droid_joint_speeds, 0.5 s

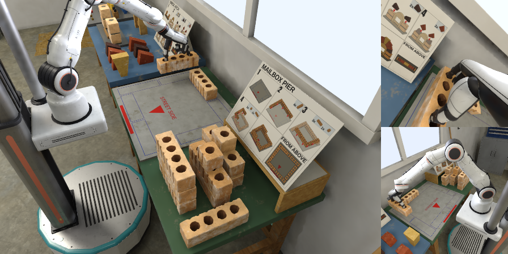R joints -32 34 94 -53 31 61, 687 325 155, -1 0 -100, 100 -1 -1, 81, tips 21 -2 176, 22 136 179, 9 64 89, -15 60 80, -31 59 72. Torso joints 498. Base. Camera 167 -1084 961, 29 68 -67, 92 -40 -1

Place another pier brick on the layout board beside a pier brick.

[0.00, 0.19, 0.02, -0.33, -0.16, 0.45, 0.52, 0.000, 0.000, 0.000, 0.000, 0.000, 0.000, 0.000, 0.000, 0.000, 0.000, 0.000, 0.000, 0.000, 0.000, 0.000, 0.000, 0.000, 0.000, 0.000]
